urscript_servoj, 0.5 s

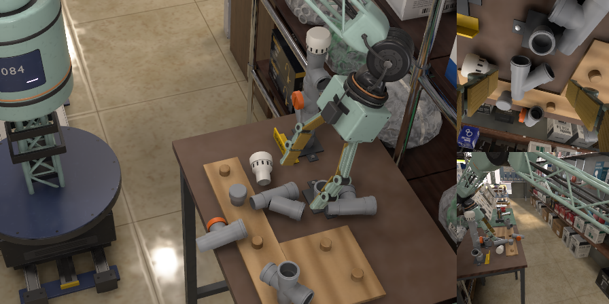R joints -42 62 62 -21 75 -46, 781 529 89, 1 -44 -90, 99 12 -4, 120. Torso joints 144. Camera 1746 9 1309, -65 23 -72, 32 95 2
servoj([-0.7391, 1.0807, 1.0861, -0.3585, 1.3036, -0.8090])
rq_move(81)
set_torso([0.144])

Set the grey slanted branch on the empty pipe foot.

servoj([-0.7148, 1.0886, 1.1103, -0.3234, 1.2616, -0.8271])
